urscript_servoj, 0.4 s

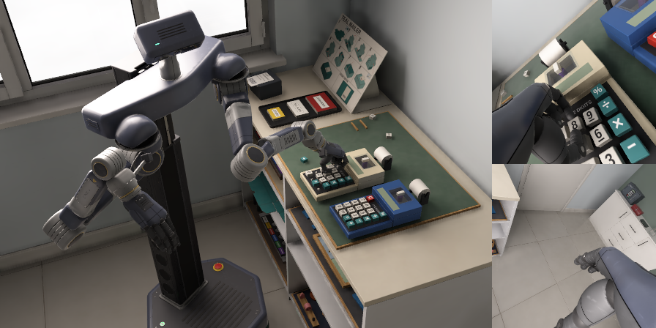R joints 104 69 -37 130 94 -109 15, 277 -365 319, 1 0 -100, 100 1 1, 96, tips 15 -12 123, 21 106 124, 4 106 125, -13 107 122, -28 104 102. L joints -39 69 117 116 -34 -47 -42, 374 397 49, 0 0 -100, -56 -83 0, 8, tips 17 -30 107, 18 -62 108, 6 -45 63, -10 -42 56, -22 -42 51. Torso joints 592. Base. Camera 1175 -1051 1406, -50 60 -62, 80 60 -7
servoj([1.8085, 1.1960, -0.6377, 2.2605, 1.6379, -1.8956, 0.2600]) # right
rq_move(0) # right
set_thumb([0.015, -0.012, 0.123]) # right
set_index([0.021, 0.106, 0.124]) # right
set_middle([0.004, 0.106, 0.125]) # right
set_ring([-0.013, 0.107, 0.122]) # right
set_little([-0.028, 0.104, 0.102]) # right
servoj([-0.6792, 1.2025, 2.0373, 2.0195, -0.5970, -0.8174, -0.7266]) # left
rq_move(234) # left
set_thumb([0.017, -0.030, 0.107]) # left
set_index([0.018, -0.062, 0.108]) # left
set_middle([0.006, -0.045, 0.063]) # left
set_ring([-0.010, -0.042, 0.056]) # left
set_little([-0.022, -0.042, 0.051]) # left
set_torso([0.592])
set_base([0.000, 0.000, 0.0000])

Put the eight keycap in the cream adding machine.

servoj([1.8097, 1.1958, -0.6367, 2.2596, 1.6389, -1.8960, 0.2584]) # right
servoj([-0.6816, 1.2143, 2.0265, 2.0328, -0.6108, -0.8237, -0.7252]) # left
rq_move(228) # left
set_thumb([0.016, -0.028, 0.107]) # left
set_index([0.017, -0.064, 0.108]) # left
set_ring([-0.010, -0.041, 0.056]) # left
set_little([-0.021, -0.041, 0.051]) # left
set_base([0.000, 0.000, 0.0001])
